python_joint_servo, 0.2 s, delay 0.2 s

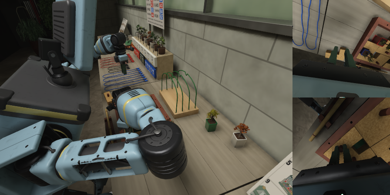R joints 134 28 -96 132 -80 82 -47, 330 -78 70, -2 -1 -100, 51 86 -1, 13. L joints 129 72 -71 118 106 -111 -123, 407 360 190, 0 -2 -100, 13 -99 2, 23. Torso joints 355. Base. Camera 293 -581 601, 21 80 -56, 95 -31 -8
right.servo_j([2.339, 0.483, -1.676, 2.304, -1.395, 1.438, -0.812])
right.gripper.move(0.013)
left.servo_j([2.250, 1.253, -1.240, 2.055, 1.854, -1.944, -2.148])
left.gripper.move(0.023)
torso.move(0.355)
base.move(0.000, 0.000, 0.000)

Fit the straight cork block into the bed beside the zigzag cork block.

right.servo_j([2.329, 0.481, -1.686, 2.306, -1.412, 1.433, -0.809])
right.gripper.move(0.000)
